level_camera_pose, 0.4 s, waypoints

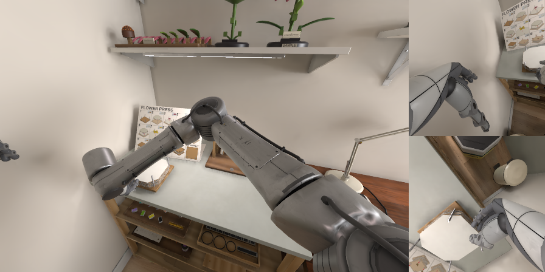R -300 474 451, -3 46 89, -13 88 -46, 17, tips 16 34 134, 26 66 135, 6 68 135, -11 43 70. L -512 253 263, 0 100 0, 45 0 -89, 104, tips 9 10 133, 25 -112 135, 6 -113 135, -11 -113 131. Base. Head -27 30. Camera 558, 0 51 86, 100 0 0
R425619363497546589487588454017t500500500i500500500m500500500r500500500 L372563316500600500545500411104t500500500i500500500m500500500r500500500 B500500500 E500500

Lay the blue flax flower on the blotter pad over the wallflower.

R424608360497546589487588454016t501500500m500499501r500500501
